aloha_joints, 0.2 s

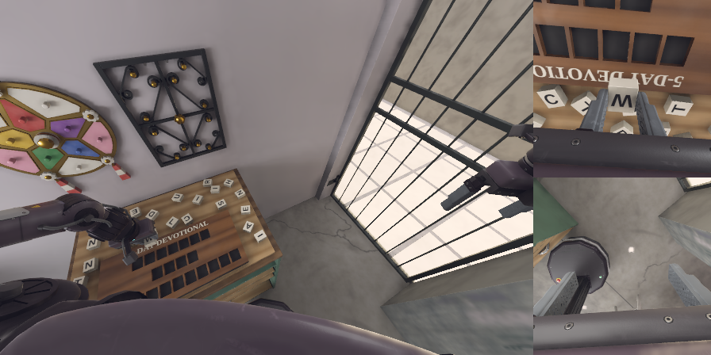R joints -5 132 3 110 -69 37 120, 402 -417 380, 0 0 -100, 0 -100 0, 110. L joints 39 103 -78 120 -42 -19 138, 303 466 99, 18 12 -98, -57 82 0, 33. Torso joints 797. Base. Camera 130 13 724, 64 10 -76, 16 -99 0
[0.678, 1.794, -1.368, 2.097, -0.739, -0.327, 2.407, 0.30, -0.086, 2.306, 0.046, 1.927, -1.208, 0.654, 2.102, 1.00, 0.797, 0.000, 0.000, 0.000]

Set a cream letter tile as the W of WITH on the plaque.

[0.612, 1.865, -1.460, 2.244, -0.606, -0.426, 2.418, 0.21, -0.088, 2.306, 0.048, 1.926, -1.208, 0.654, 2.103, 1.00, 0.797, 0.000, 0.000, 0.000]
